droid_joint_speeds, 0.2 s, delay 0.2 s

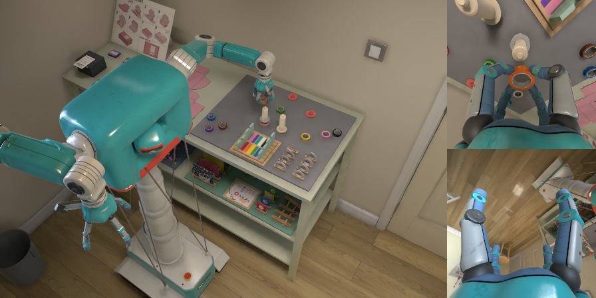R joints 5 146 7 108 -33 83 107, 317 -385 509, 0 0 -100, 0 100 0, 126, tips 0 -73 123, 72 0 123, 0 72 123, -72 0 123. L joints -35 60 30 111 -112 93 -94, 189 606 142, 0 0 -100, 2 -100 0, 34, tips 0 25 122, 24 0 122, 0 -23 122, -24 0 122. Torso joints 591. Base. Camera 913 -646 1443, -40 52 -75, 81 58 -3

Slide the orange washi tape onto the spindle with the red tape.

[0.00, 0.00, 0.00, 0.00, 0.00, 0.00, 0.00, 0.00, 0.000, 0.000, 0.000, 0.000, 0.000, 0.000, 0.000, 0.000, 0.000, 0.000, 0.000, 0.000, 0.00, 0.00, 0.00, 0.00, 0.00, 0.00, 0.00, 0.85, 0.000, 0.000, 0.000, 0.000, 0.000, 0.000, 0.000, 0.000, 0.000, 0.000, 0.000, 0.000, 0.000, 0.000, 0.000, 0.00]
